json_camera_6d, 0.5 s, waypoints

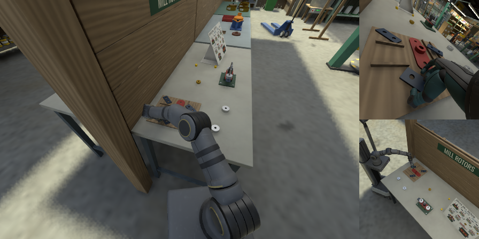R -91 -4 885, -14 44 89, 88 -36 32, 29, tips 13 10 91, 13 68 91, 6 36 63. Base. Head -6 49. Camera 669, 0 -66 -75
{"arm": {"position": [-0.091, -0.004, 0.885], "rotation": [-0.461, -0.824, 0.331, 0.876, -0.361, 0.321], "gripper": 0.029, "thumb": [0.013, 0.010, 0.091], "index": [0.013, 0.068, 0.091], "middle": [0.006, 0.036, 0.063]}, "base": [0.000, 0.000, 0.000], "head": [-0.098, 0.850]}

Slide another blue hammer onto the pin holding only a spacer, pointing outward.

{"arm": {"position": [-0.091, -0.003, 0.886], "rotation": [-0.461, -0.823, 0.331, 0.876, -0.361, 0.320], "gripper": 0.022, "thumb": [0.014, 0.015, 0.091], "index": [0.014, 0.062, 0.091], "middle": [0.006, 0.036, 0.063]}, "base": [0.000, 0.000, 0.000], "head": [-0.101, 0.849]}
